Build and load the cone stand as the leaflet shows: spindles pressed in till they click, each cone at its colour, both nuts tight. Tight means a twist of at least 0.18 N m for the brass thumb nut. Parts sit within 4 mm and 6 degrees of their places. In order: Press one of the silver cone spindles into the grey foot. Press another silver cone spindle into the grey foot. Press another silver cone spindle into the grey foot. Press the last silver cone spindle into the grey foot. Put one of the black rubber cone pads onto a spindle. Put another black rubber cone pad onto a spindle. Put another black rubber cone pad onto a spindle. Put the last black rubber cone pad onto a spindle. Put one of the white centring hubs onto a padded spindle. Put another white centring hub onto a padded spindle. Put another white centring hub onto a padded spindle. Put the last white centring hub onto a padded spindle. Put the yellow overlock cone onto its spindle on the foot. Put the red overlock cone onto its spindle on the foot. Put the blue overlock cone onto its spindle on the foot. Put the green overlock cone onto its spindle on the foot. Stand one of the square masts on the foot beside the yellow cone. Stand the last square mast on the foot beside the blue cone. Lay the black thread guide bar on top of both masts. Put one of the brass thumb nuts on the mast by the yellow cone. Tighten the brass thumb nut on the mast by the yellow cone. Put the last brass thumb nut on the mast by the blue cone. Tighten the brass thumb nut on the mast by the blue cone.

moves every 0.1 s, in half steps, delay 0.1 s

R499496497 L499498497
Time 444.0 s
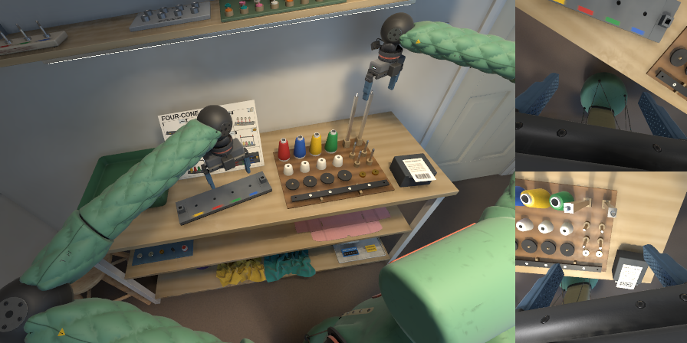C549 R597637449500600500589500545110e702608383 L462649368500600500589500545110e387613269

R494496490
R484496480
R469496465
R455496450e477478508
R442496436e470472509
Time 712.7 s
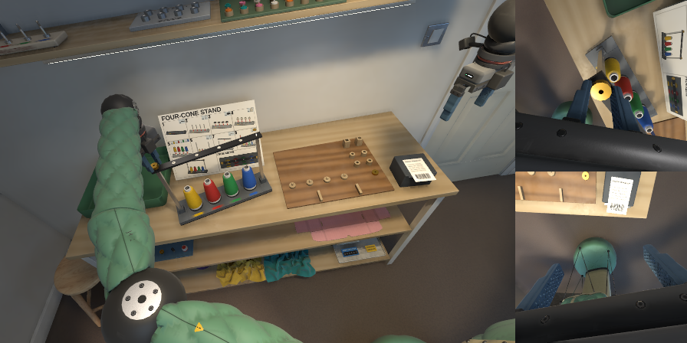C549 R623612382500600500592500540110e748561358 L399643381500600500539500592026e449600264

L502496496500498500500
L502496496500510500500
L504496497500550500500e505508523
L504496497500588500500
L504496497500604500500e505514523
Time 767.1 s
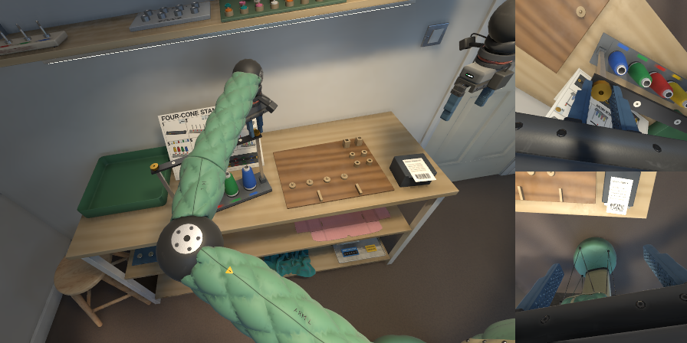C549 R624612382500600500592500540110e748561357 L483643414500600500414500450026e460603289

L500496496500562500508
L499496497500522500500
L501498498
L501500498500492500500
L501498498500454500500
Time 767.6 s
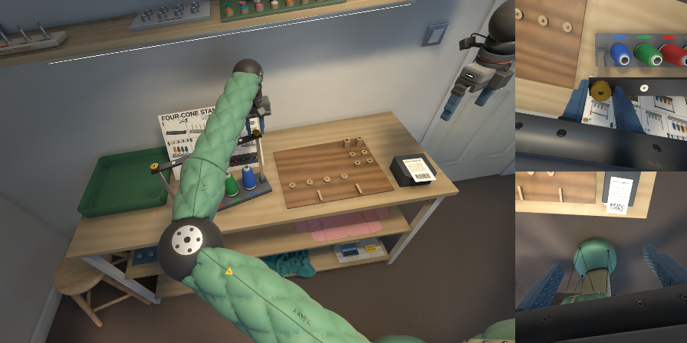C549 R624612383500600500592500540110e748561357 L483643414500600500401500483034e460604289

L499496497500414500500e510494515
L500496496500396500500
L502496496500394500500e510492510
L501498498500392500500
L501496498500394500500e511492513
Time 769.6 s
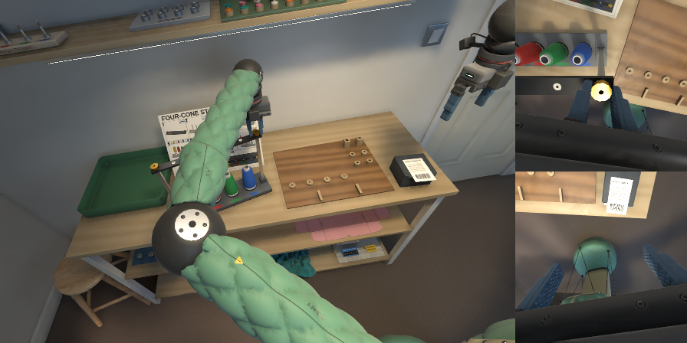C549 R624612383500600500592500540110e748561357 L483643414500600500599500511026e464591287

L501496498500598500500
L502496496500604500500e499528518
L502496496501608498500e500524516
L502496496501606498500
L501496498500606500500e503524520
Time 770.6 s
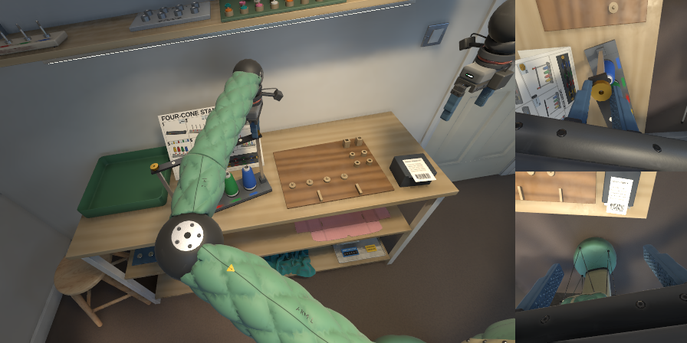C549 R624612383500600500592500540110e748561357 L483643414499600500473500404026e460600289

L499496497500606500500
L499496497498606499500e505520519
L499498497498604499500
L502498496500594500500e505518519
L502496496500552500500
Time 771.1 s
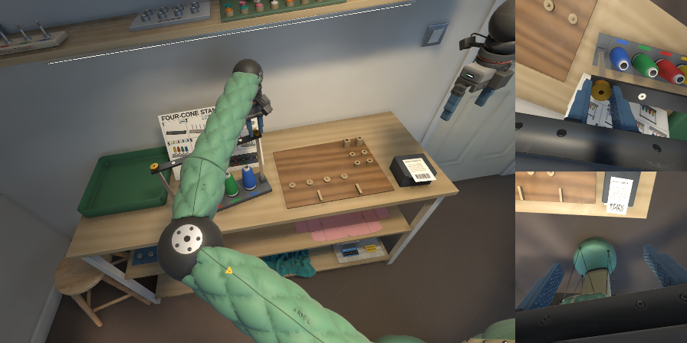C549 R624612383500600500592500540110e748561357 L483643414500600500402500478026e459604289

L502496496500516500500
hold
hold
L499496497500500500510
L499496497500500500508
hold
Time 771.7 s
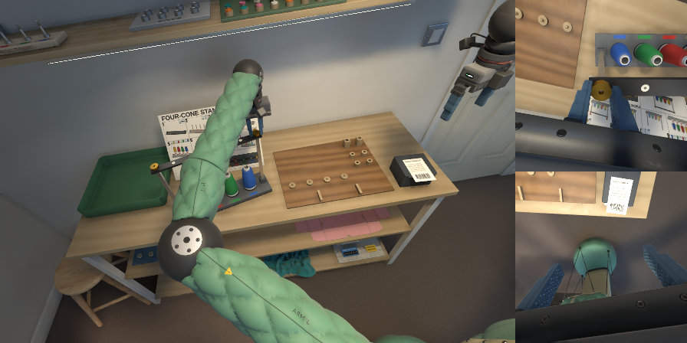C549 R624612383500600500592500540110e748561357 L483643414500600500401500485026e459604289

hold
L501498498500486500500
L501498498500446500500e510500515
L501498498500410500500
L500496496500396500500e509494512
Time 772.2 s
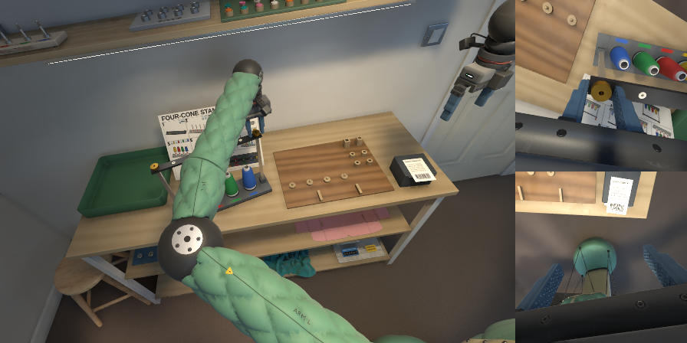C549 R624612383500600500592500540110e748561357 L483643414500600500409500458034e460604289

L500496496500396500500
L499494497500392500500e511490513
L501498498500392500500
L501496498500394500500e512490511
L501498498500394500500
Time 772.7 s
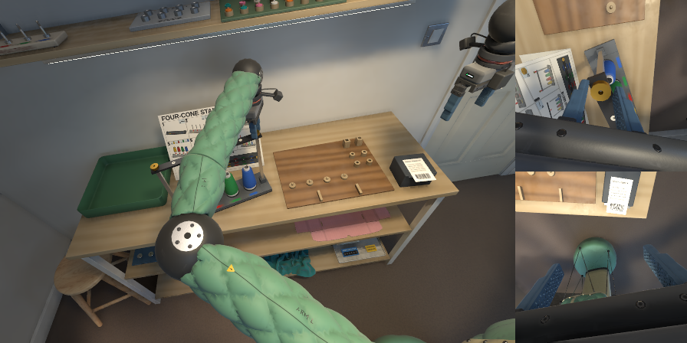C549 R624612383500600500592500540110e748561358 L483643414500600500499500400034e461599289

L502494496500396500500e513488514
L502498496500394500500
L501496498502394501500e512492516
L499498497500396500500
L499496497500394500500e514488512
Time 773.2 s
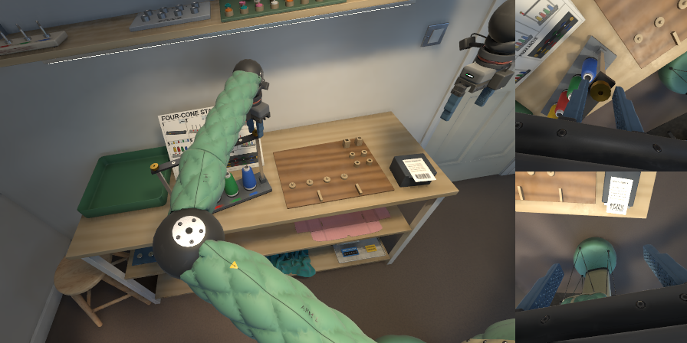C549 R624612382500600500592500540110e748561357 L483643414500600500584500446034e462595288

L501498498500394500500
L502494496500398500466e515488515
L500496496500430500500
L499496497500474500500
hold
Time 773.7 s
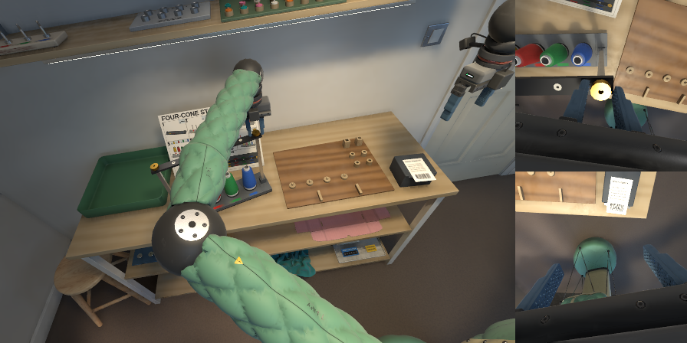C549 R624612382500600500592500540110e748561357 L483643414500600500599500515026e464591288

L501498498501504498500
L501498498501538498500
L500498496500580500500e500522516
L500498496500602500500
L501498498500604500500e500528516
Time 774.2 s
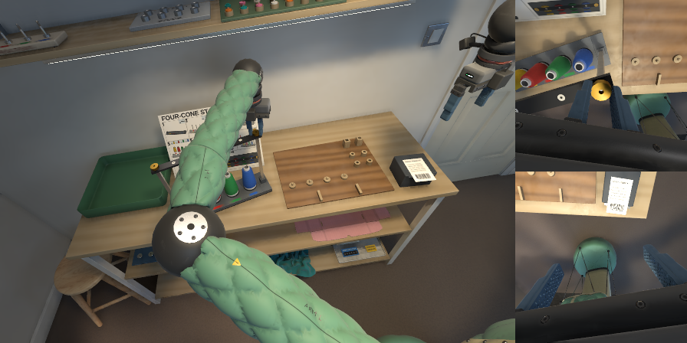C549 R624612383500600500592500540110e748561358 L483643414500600500593500464026e462594288

L501498498500604500500e504522518
L501498498500608500500
L502498496500604500500e502524517
L502498496500604500500
L502498496500606500500e503522520
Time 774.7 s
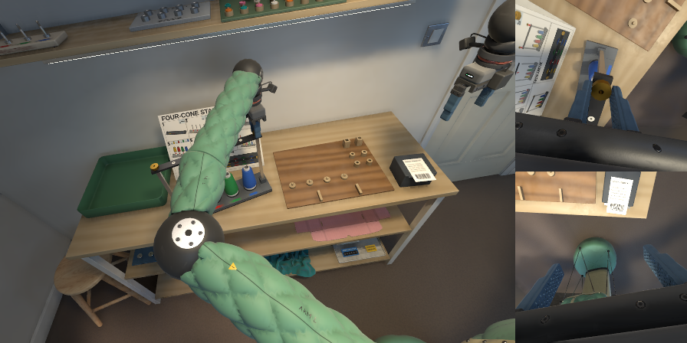C549 R624612383500600500592500540110e748561357 L483643414499600500520500402026e461599288

L501498498500606500500
L501498498500606500500e504522518
L501498498498606499500
L502498496498608499500e505520516
L500498496500606500500
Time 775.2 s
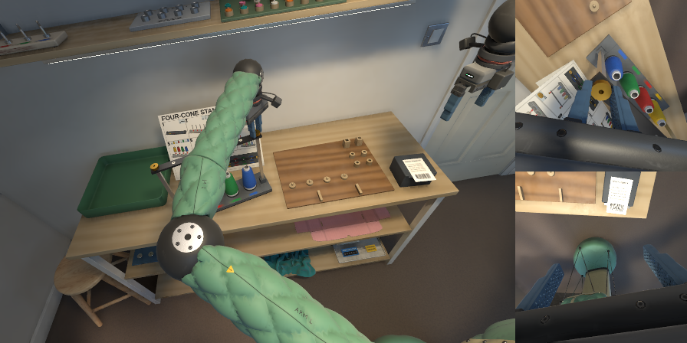C549 R624612383500600500592500540110e748561357 L483643414500600500427500432026e460602289

L500498496500606500500e504520518
L499498497500586500510
L499498497500540500508
L499498497500510500500
hold
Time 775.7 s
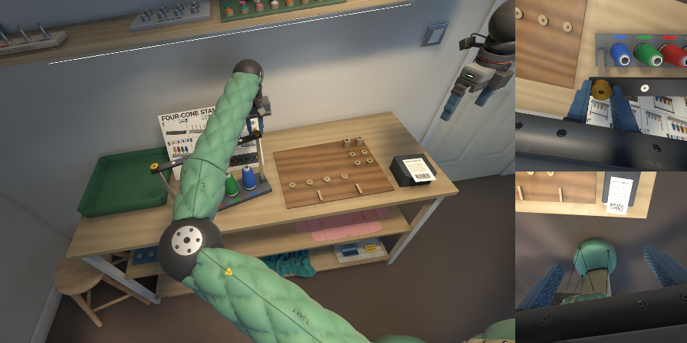C549 R624612383500600500592500540110e748561357 L483643414500600500401500485034e459605289

L501496498500480500500
L501496498500436500500e511494513
L502496496500404500500
L500496496500396500500e510490510
L499496497500394500500
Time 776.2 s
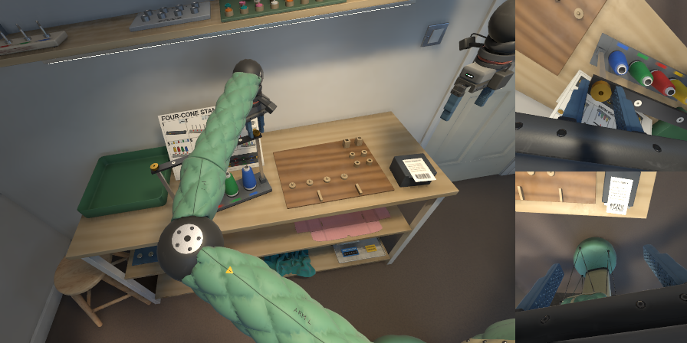C549 R624612383500600500592500540110e748561357 L483643414500600500429500430034e460602289

L501496498500394500500e511494513
L501498498500392500500
L499496497500396500500e511492513
L499496497500394500500
L502496496500392500500e511490513
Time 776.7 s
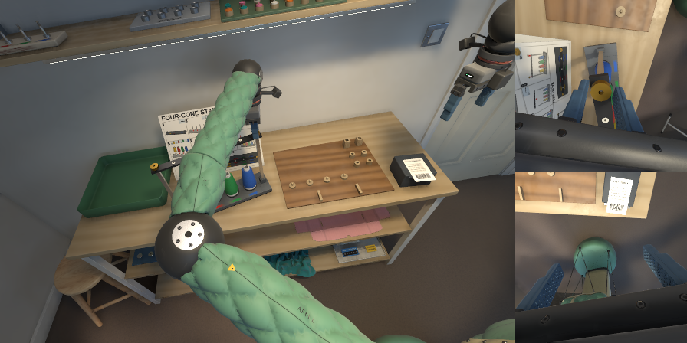C549 R624612383500600500592500540110e748561357 L483643414500600500521500402034e461598288

L502498496500392500500
L501496498502394501500e513490514
L501498498500396500500
L501496498500392500500e515488515
L499498497500392500500
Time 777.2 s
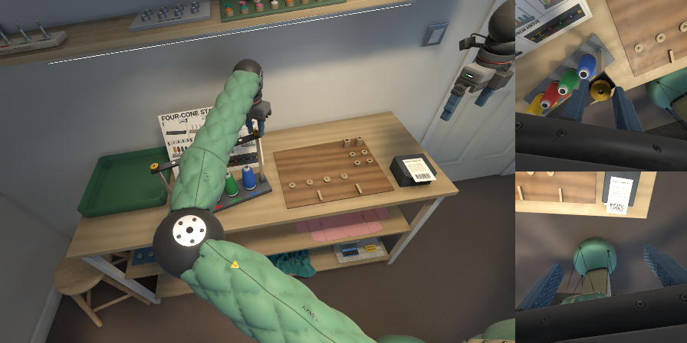C549 R624612383500600500592500540110e748561357 L483643414500600500591500458034e462595288

L502494496500402500466e514488512
L500496496500440500500
L499496497
hold
L499498497500508500500
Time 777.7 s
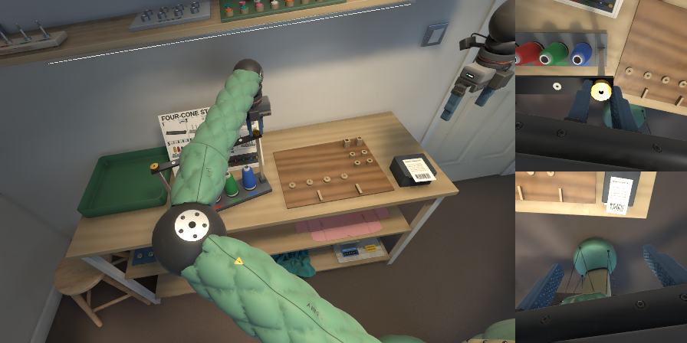C549 R624612383500600500592500540110e748561357 L483643414500600500599500515026e463591288

L499498497500548500500
L501498498500590500500e500524516
L501498498500604500500
L502498496500604500500e501524514
L502498496501606498500
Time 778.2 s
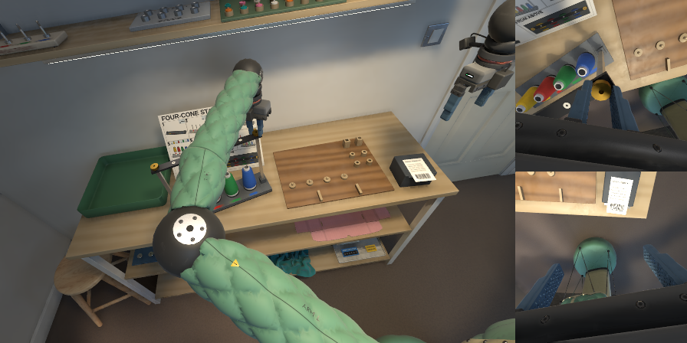C549 R624612383500600500592500540110e748561358 L483643414500600500587500451026e462594288

L502498496500608500500e502524517
L501498498500596500500
L501498498500574500500
L501498498500564500500e505516516
L502498496500562500500
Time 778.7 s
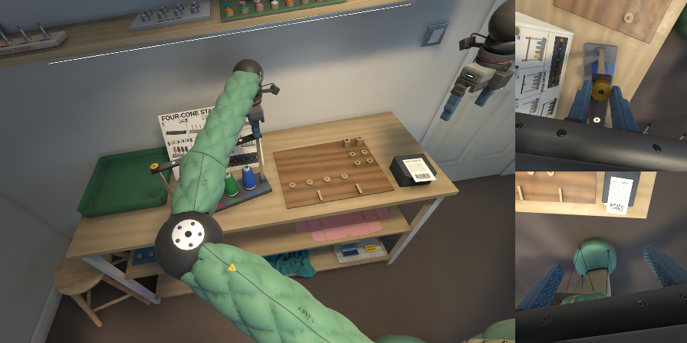C549 R624612383500600500592500540110e748561357 L483643414500600500513500401026e461599289

L502498496500560500500
L499498497500558500500e505514516
L499498497500560500500
L502498496500560500500
L502498496500546500500e506512517
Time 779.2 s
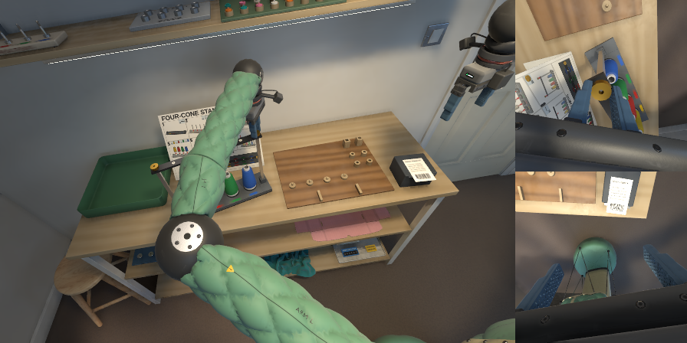C549 R624612383500600500592500540110e748561358 L483643414500600500456500410026e460602289

L499498497500522500500
hold
hold
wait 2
L499498497500518500500
L499498497500534500500
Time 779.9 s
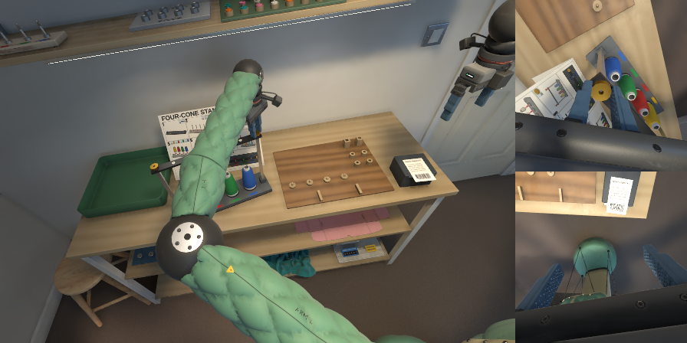C549 R624612383500600500592500540110e748561358 L483643414500600500447500415025e460602289

L502498496500526500500
hold
hold
L499498497
L499498497500502500511
hold
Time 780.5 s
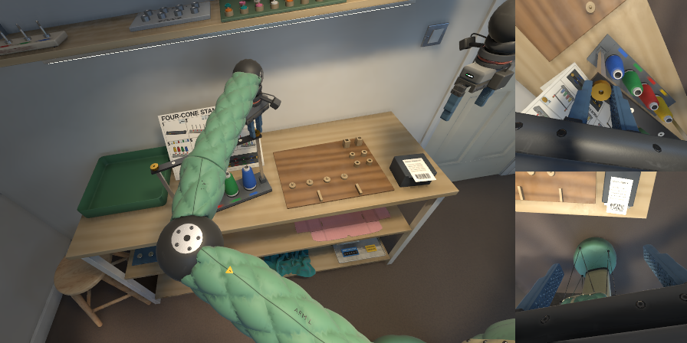C549 R624612383500600500592500540110e748561358 L483643414500600500435500424025e460602289

hold
hold
hold
hold
L502484496
L502470496e514490517
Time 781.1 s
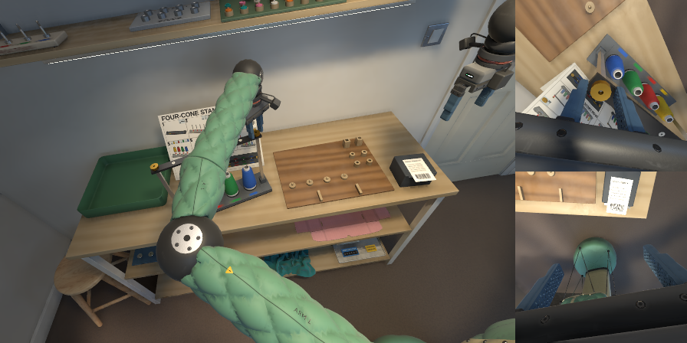C549 R624612383500600500592500540110e748561358 L483643414500600500435500424036e460603289

L502456492e514484512
L506446485e511484509
L507432474e507480499
L508420461e505474491
L506418453e502474485
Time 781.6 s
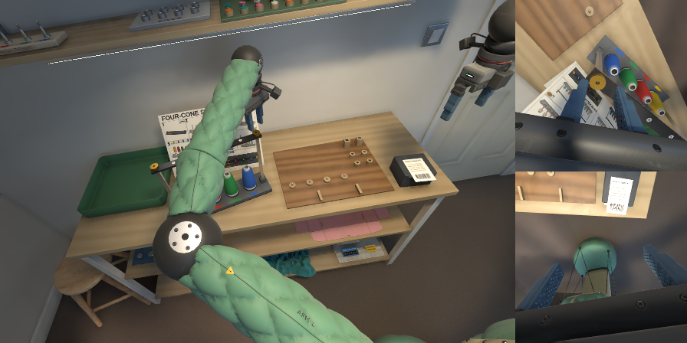C549 R624612383500600500592500540110e748561357 L484629410500600500435500424036e460595285

L506422453e502476485
L504434459e502482492
L501454469e502492496
L500470479e504494505
L501484489e506498510
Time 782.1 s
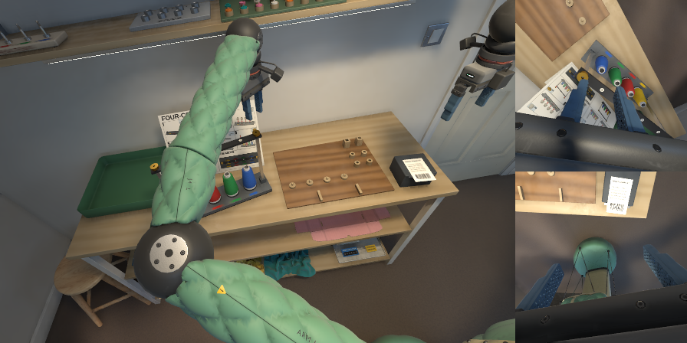C549 R624612382500600500592500540110e748561358 L485612399499600500435500424036e459589279

hold
hold
hold
hold
hold
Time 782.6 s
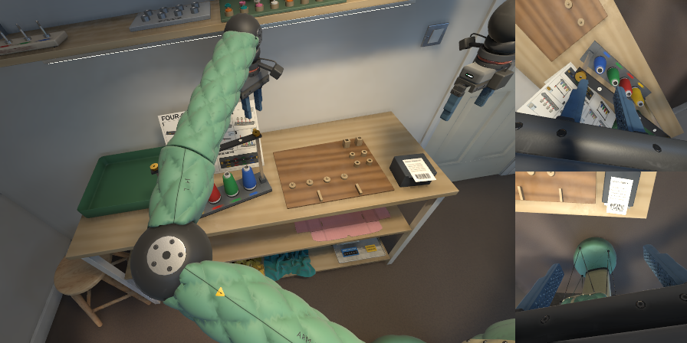C549 R624612383500600500592500540110e748561358 L485611399500600500435500424036e459589279

hold
hold
hold
hold
hold
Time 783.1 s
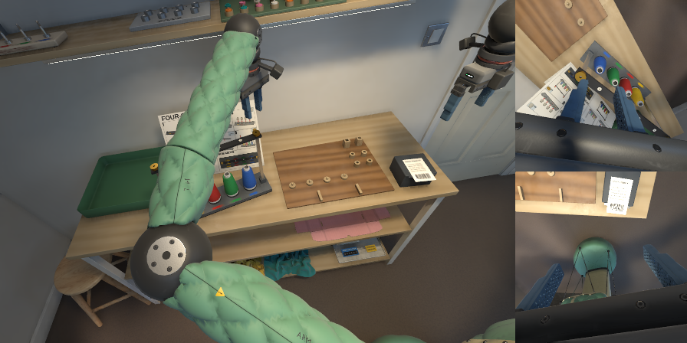C549 R624612382500600500592500540110e748561358 L485611399500600500435500424036e459589279

done
